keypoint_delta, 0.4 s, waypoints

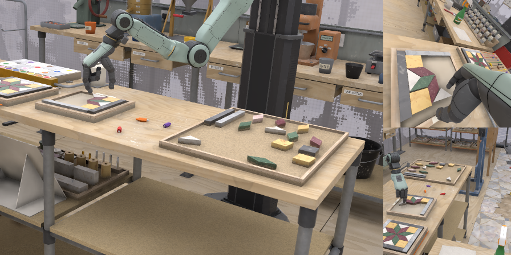R -309 466 1868, 19 98 5, -95 20 -25, 39, tips 20 16 149, 20 95 150, 8 53 90, -13 49 80. Base. Camera 535, 2 31 95, 100 -8 0

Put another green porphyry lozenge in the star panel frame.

R504519501504498501495500500t500500500i500500500m500500500r500500500 B500500500
